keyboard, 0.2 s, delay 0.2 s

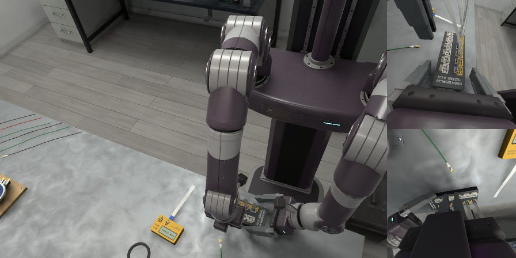R 17 812 341, 8 98 20, -92 0 40, 14. L 101 857 375, -75 57 33, 40 0 92, 94. Base. Camera 1685, -8 76 65, 99 10 0

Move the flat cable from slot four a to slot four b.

R> a3 r38 w3 k1 j1 z36 L> d9 r12 s4 l1
